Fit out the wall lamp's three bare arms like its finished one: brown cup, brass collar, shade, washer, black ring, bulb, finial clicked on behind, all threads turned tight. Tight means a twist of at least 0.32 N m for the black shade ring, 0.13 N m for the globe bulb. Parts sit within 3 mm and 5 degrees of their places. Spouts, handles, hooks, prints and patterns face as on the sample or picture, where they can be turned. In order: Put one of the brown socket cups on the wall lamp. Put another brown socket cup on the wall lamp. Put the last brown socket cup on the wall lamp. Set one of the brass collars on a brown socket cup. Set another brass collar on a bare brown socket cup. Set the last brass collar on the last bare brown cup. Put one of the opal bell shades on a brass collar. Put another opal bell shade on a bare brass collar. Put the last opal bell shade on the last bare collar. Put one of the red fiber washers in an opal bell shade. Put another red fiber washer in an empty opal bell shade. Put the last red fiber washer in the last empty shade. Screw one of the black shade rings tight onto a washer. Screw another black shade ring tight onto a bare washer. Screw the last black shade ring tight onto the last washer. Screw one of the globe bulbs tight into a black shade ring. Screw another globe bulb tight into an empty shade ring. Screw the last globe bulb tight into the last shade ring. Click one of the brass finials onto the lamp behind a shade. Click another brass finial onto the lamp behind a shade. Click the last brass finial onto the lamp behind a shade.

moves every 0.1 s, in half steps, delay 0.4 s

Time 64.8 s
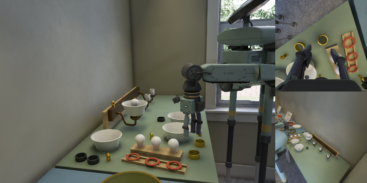C512 R549590449500600500429500430059e639535461

R498502500
hold
hold
hold
hold
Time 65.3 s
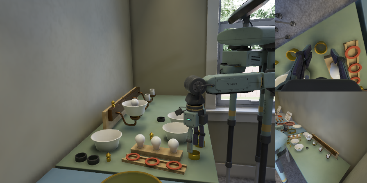C512 R551600445500600500432500427059e640539460

R502514502
R502528502
R502534500
R500530500
R500518500
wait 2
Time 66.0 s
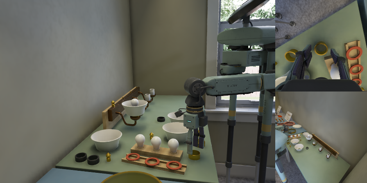C512 R551603446500600500432500427059e640541460

R500500500500500500482
hold
hold
hold
hold
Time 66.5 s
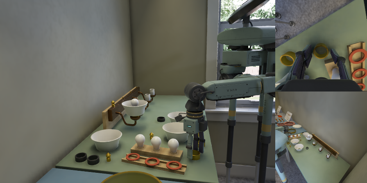C512 R551607445500600500432500427059e640543459

hold
R500500500500500500495
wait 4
R500486502
R499468506
R496440520
R492422537
